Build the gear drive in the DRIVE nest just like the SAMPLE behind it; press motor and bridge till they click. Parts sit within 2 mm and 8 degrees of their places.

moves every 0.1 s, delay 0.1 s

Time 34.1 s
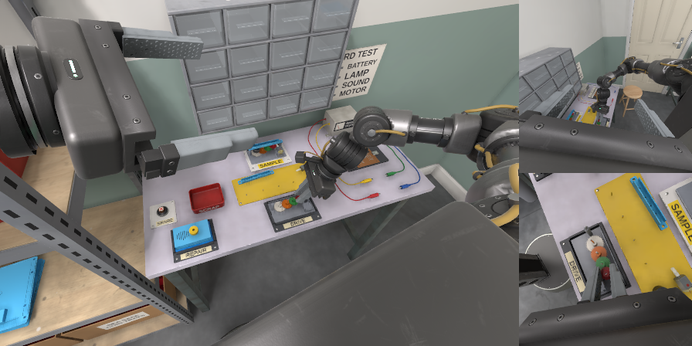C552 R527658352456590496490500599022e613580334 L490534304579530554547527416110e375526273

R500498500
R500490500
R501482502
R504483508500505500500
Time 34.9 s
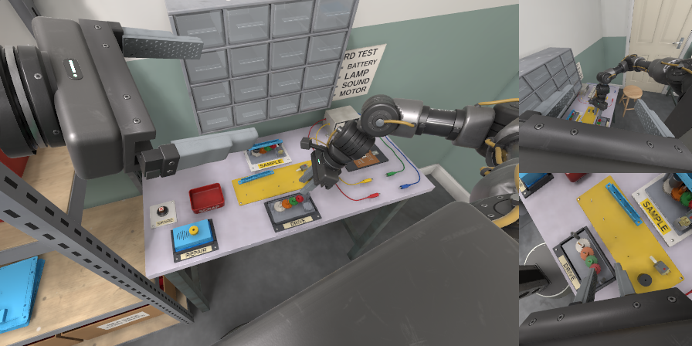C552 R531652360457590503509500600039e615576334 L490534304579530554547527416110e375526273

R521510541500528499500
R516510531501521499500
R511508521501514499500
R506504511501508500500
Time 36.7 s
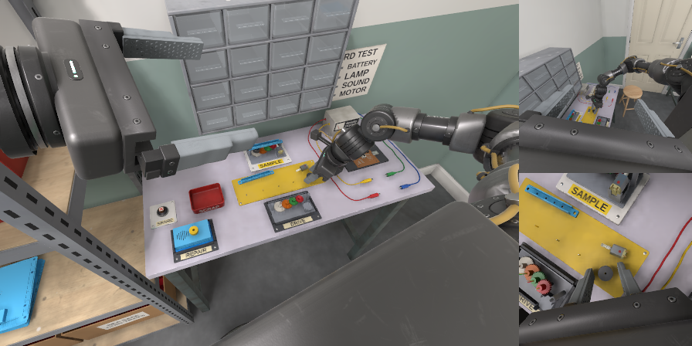C552 R539663376462591519545500589042e615579333 L490535304579530554547527416110e375526273

R500500500500500500460
R500500499500500500463
hold
hold
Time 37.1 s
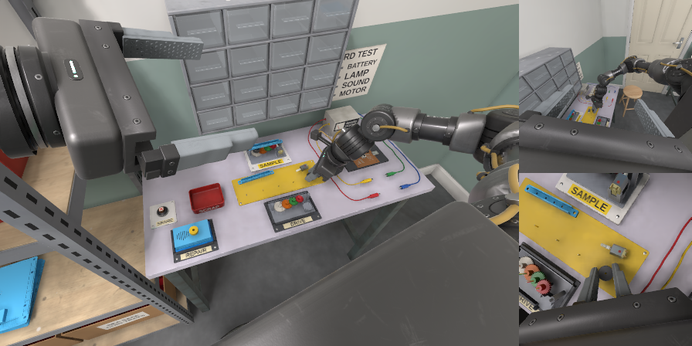C552 R539663376462591519545500589024e615579332 L490535304579530554547527416110e375526273

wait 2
R500490500
R499481500
R496476496500498500500
R491478490500495500500
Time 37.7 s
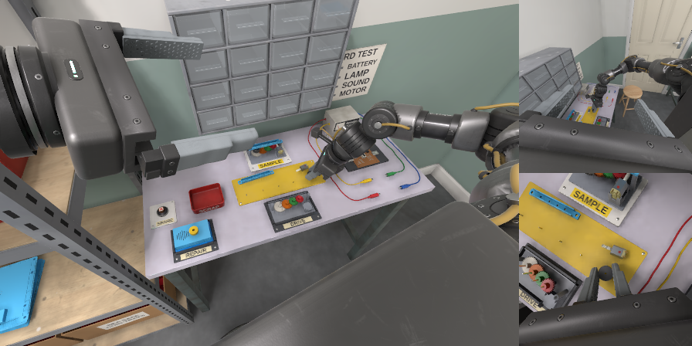C552 R539659376462591519545500589024e616577332 L490535304579530554547527416110e375526272

R480481479500489500500
R470485469500483500500
R463493461500478500500
R461499458500476500500
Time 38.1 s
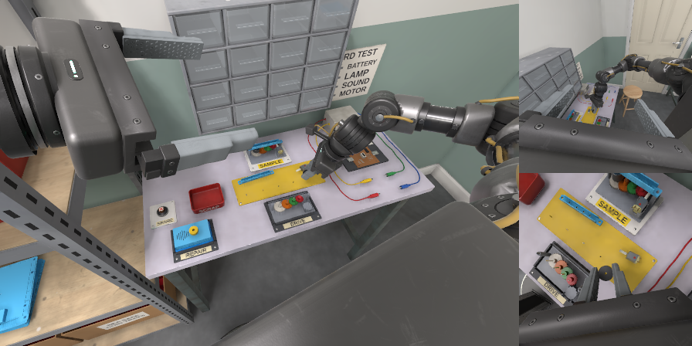C552 R532652369460591514533500594024e614576334 L490535304579530554547527416110e375526273

R460502457499475500500
R464503461499477500500
R472502469499482500500
R481501479500488500500
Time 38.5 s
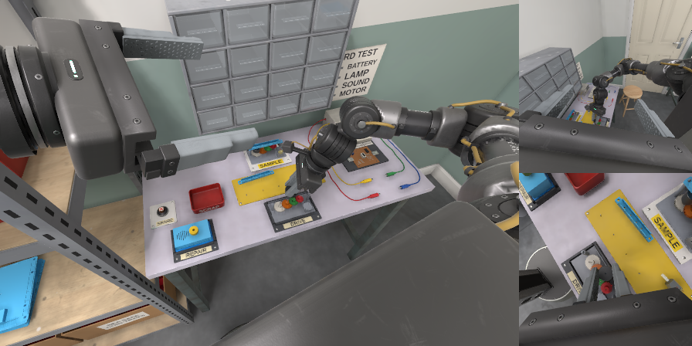C552 R517652353458591500501500600024e606581339 L490535304579530554547527416110e375526273

R491500490500494500500
hold
R500500499
hold
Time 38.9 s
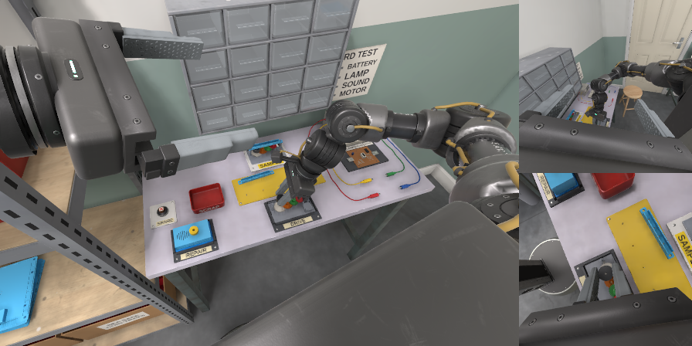C552 R512652347458591496490500599024e601583341 L490535304579530554547527416110e375526273

hold
R500501500
R500502500
R500503500
R500503500
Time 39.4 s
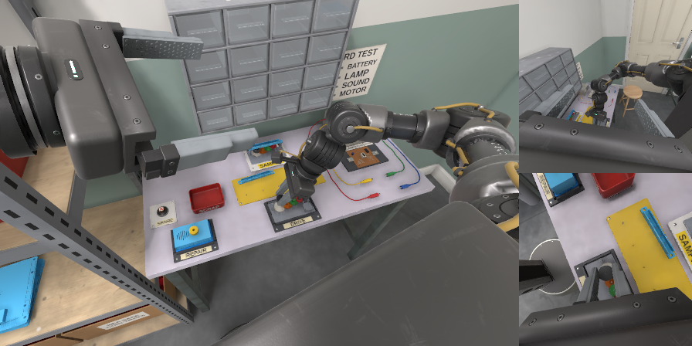C552 R512653347458591496490500599024e601584341 L490535304579530554547527416110e375526273

R500504500
R500504500
R500504500
R500504500
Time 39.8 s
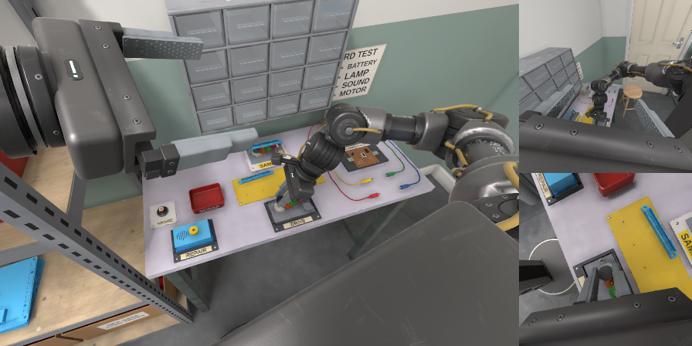C552 R512655347458591495490500599024e601584341 L490535304579530554547527416110e375526273

R500505500
R500505500
R500505500
R500505500
